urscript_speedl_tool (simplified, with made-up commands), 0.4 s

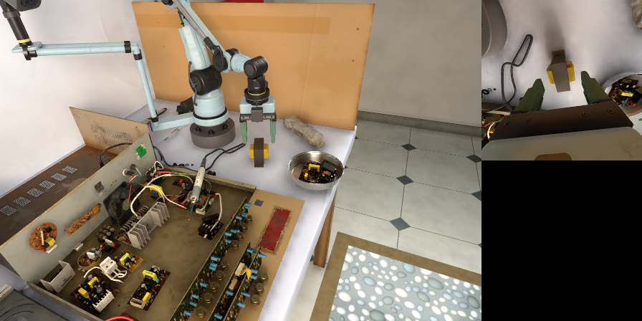R 19 480 779, 0 100 0, 100 0 -7, 72. Camera 557, -4 58 81, 100 7 0

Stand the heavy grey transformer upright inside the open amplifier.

speedl(in_tool([0.000, -0.001, 0.091, 0.00, 0.00, 0.00]), a=5)
rq_move(59)
